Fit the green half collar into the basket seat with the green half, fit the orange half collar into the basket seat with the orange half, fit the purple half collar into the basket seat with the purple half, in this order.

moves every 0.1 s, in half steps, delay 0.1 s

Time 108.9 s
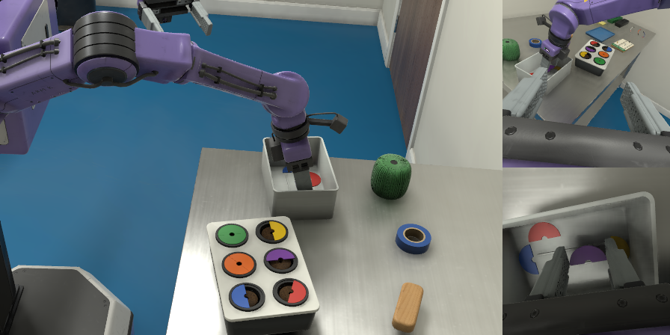C538 R539711512526597503510500400047e456623479 L479656559547525416413495450094e415634680

R505500476
R503498483
R502500487
R502500487
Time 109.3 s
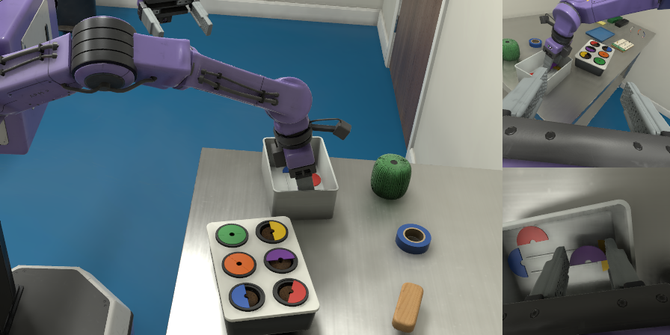C538 R540711508526597503510500400047e456624477 L479656559547525416413495450094e415634680

R502500487
R502500487
R500500489
R500500492
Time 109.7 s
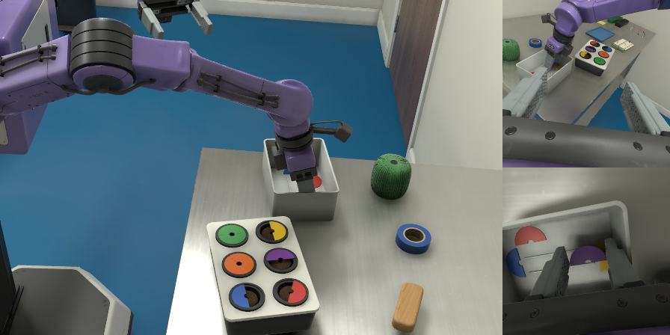C538 R541711505526597503510500400047e455624475 L479656559547525416413495450094e415634680

hold
R500494503
R500486506
R498466510
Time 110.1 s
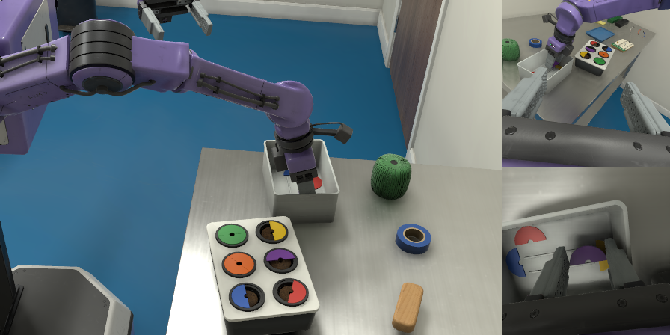C538 R541711505526597503510500400047e455624475 L479656559547525416413495450094e415634680

R498444510
R498418507
R499400504e477460508
R499408501
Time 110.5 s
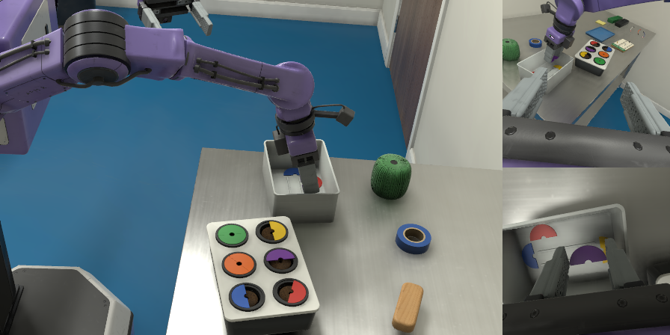C538 R540701507526596503510500400047e453620475 L479656559547525416413495450094e415634680

R499428501
R500458500
hold
hold
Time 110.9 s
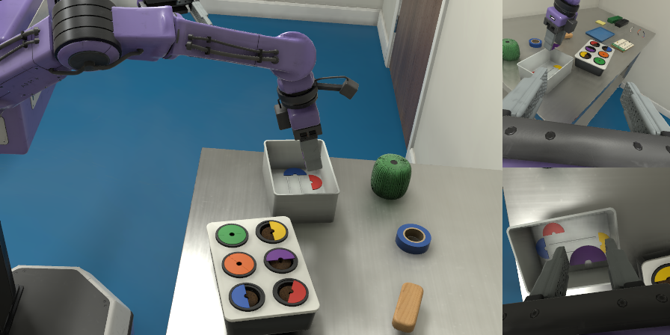C538 R540689507526597503510500400047e450615476 L479656559547525416413495450094e415634680

hold
hold
R496500484501512501500
R492498466504526501500
R484494435508550500500
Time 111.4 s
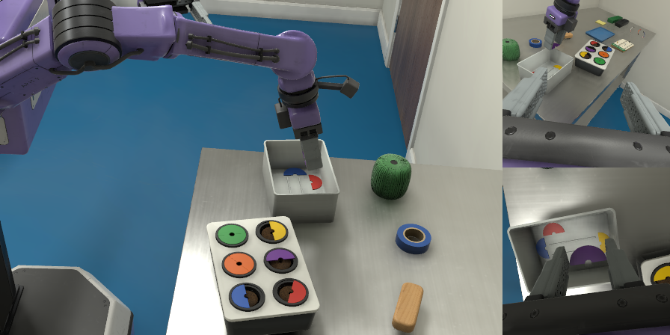C538 R540689506526597502509500400047e450615476 L479656559547525416413495450094e415634680

R476492412511568500500
R472492396514580500500
R470492389514584500500
R472496388514584503500e469480471
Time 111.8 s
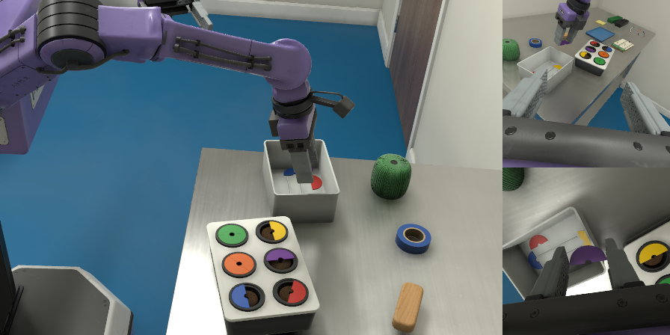C538 R537688493526597499474506404047e445612470 L479656559547525415413495450094e415634680

R470500389511584509500e478488480
R470508389510584513500e492498489
R472514391507584518500
R472518391505584520500
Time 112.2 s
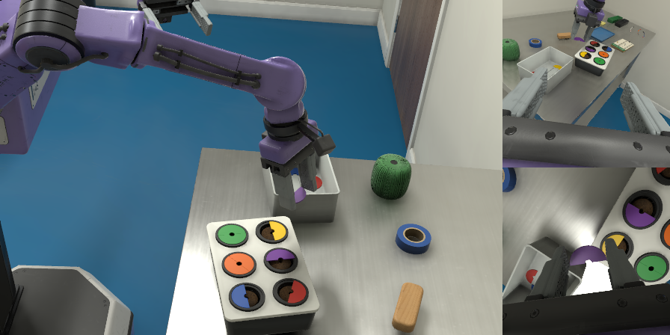C538 R532688474521598495430511429047e441610465 L479656559547525416413495450094e415634680

R473522395503580520500
R477536413500566517500
R484550438498548513500
R489556466498528507500
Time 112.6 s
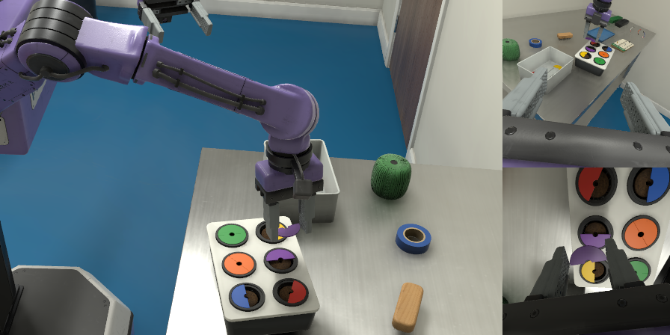C538 R527692456506599491405503469047e443613464 L479656559547525416413495450094e415634680

R496548484
R499528496
hold
hold
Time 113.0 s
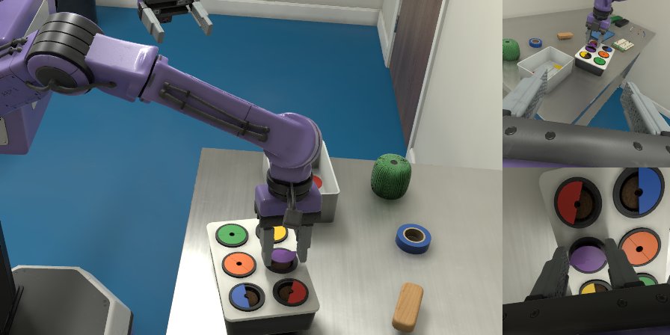C538 R526700452502599490402500482047e446617463 L479656559547525416413495450094e415634680

hold
R500500500
hold
R500504500
R500506500
R500508500499500501500
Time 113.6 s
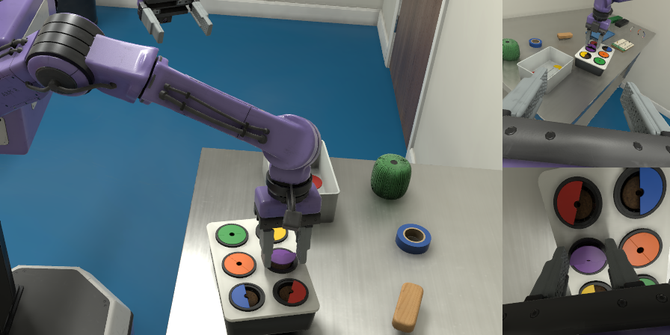C538 R526701452502599490402500481047e446617463 L479656559547525416413495450094e415634680

R500508500
R500510500
R500510500
R499510501
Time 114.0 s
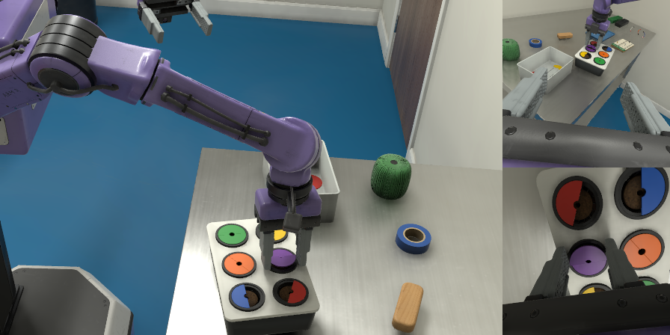C538 R526702452502599489402500481047e447618463 L479656559547525416413495450094e415634680

R499510501
R500510500
R500500500500500500507
hold
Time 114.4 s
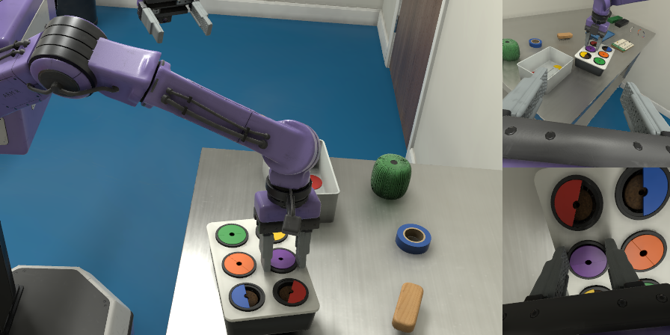C538 R526703452502599489402500481047e447618463 L478656559547525416413495450094e415634680

hold
hold
hold
hold
hold
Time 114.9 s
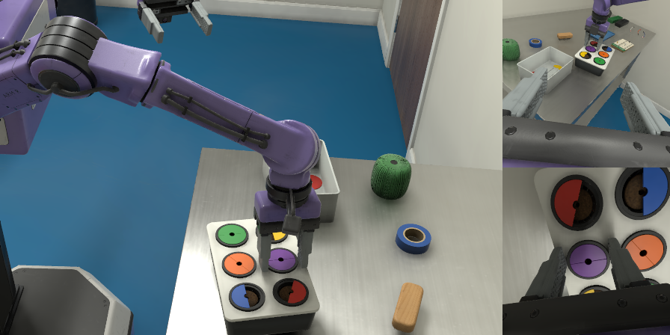C538 R526703452502599489402500481054e447618463 L479656559547525416413495450094e415634680

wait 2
R500496497500500500462
R502494493
R503494492
R502498490
R500504494
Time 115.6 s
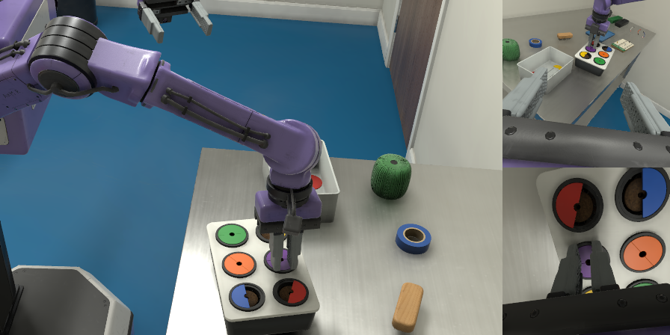C538 R526702451502599489402500481016e447618463 L479656559547525416413495450094e415634680

R500508497
hold
R500504500
hold
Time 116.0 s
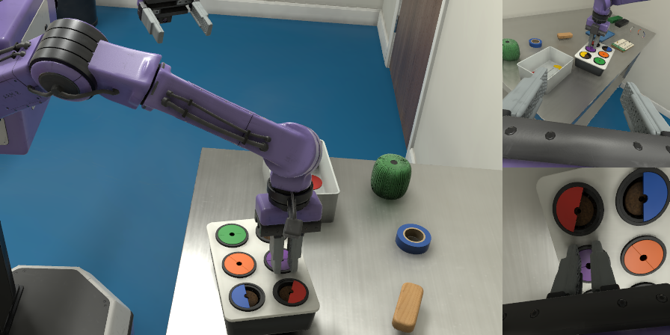C538 R526703450502599489402500481016e447619462 L479656559547525416413495450094e415634680

hold
R500488500
R500470500500498500500
R497442503500494497500
R491424508500486492500
R481428521500468480500
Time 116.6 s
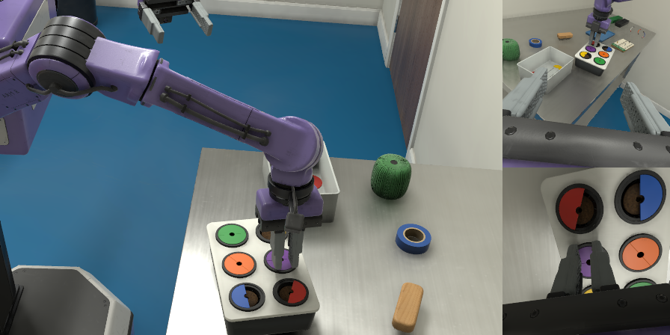C538 R526699450502599489402500480016e446617462 L479656559547525416413495450094e415634680

R473444532496450470540
R467460541493436462540
R464466546488432459540e393450459
R464468549484432457538e394458466
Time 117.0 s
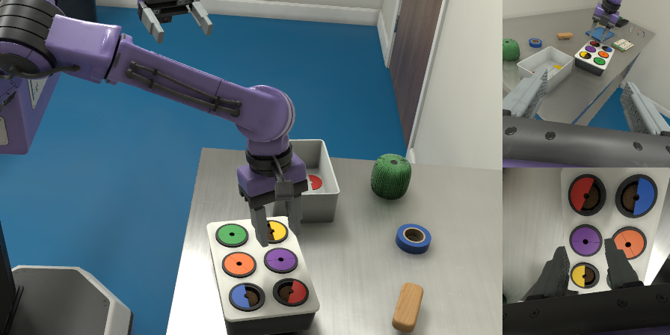C538 R522689455520598490411514457056e432607457 L479656559547525415413495450094e415634680

R465470548481434457500e401466476
R470476541482446464500e421478482
R474486534485460476500e441522443
R481490524486472483500e459582392
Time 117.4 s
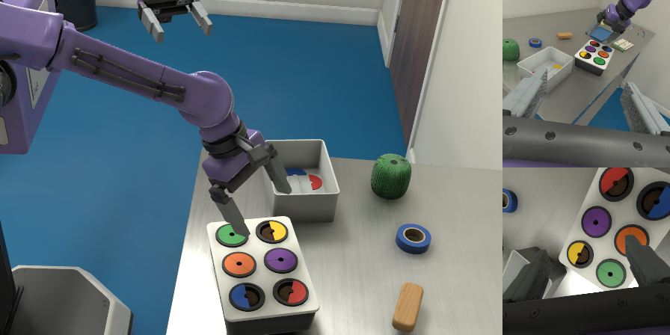C538 R517683463547588493440526425094e415601452 L479656559547525415413495450094e415634680

R487490518487478484500e469630365
R491486511489480483500e475634385
R484480521488470479500e474644405
R471472539482454476500e470660418
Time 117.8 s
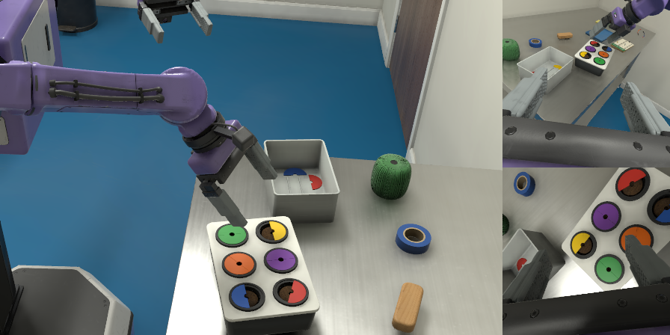C538 R514681467557582495455525414094e409618434 L479656559547526416413495450094e415634680

R460464553478442471500e464672432
R455460557475438469500e468668453
R454460559475438466500
R454460562472440466500e472622488 Le500500500
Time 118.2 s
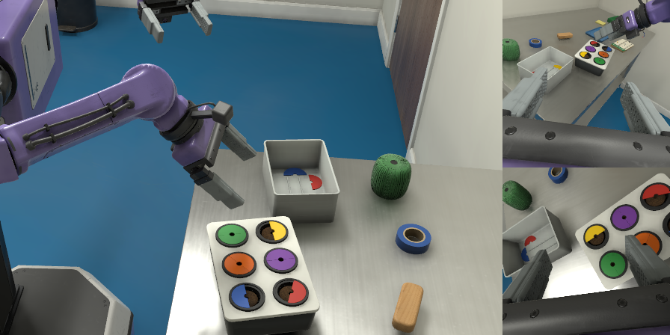C538 R508676474569572505487519403094e403645421 L479656559547525415413495450094e415634680

R458466555475448469500e470584495
R468474542478460474500
R480484525487476484500
R491492511494488491500
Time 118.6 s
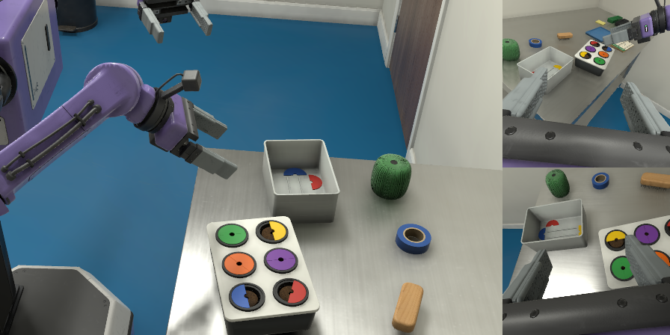C538 R500669484578560519521503402094e398662420 L479656559547525416413495450094e415634680

hold
hold
hold
hold
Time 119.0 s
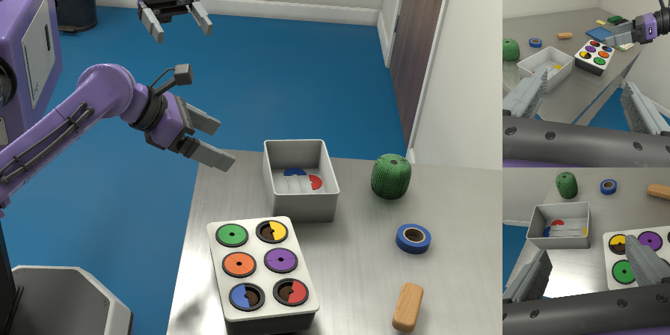C538 R499668485579557521526500403094e397664420 L479656559547525416413495450094e415634680

hold
hold
hold
hold
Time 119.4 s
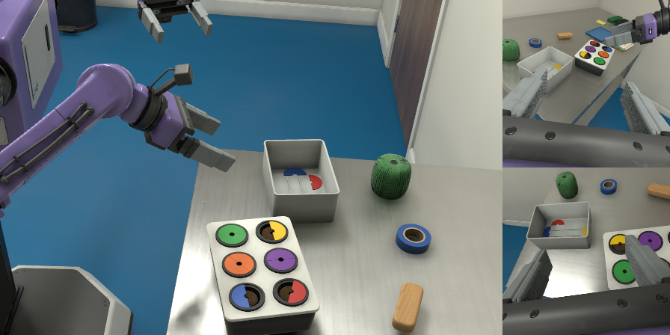C538 R499668485579557521526500403094e397664420 L479656559547525416413495450094e415634680

hold
hold
hold
hold
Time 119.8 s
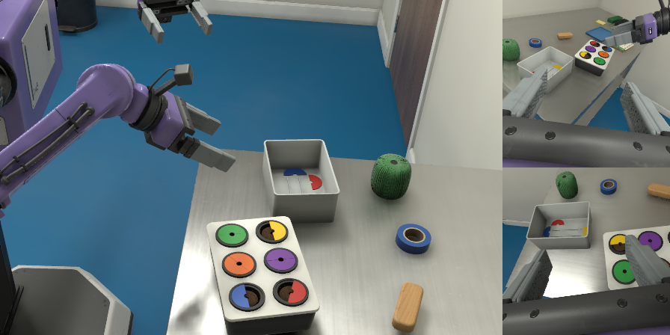C538 R499668485579557521526500403094e397664420 L479656559547525416413495450094e415634680

done
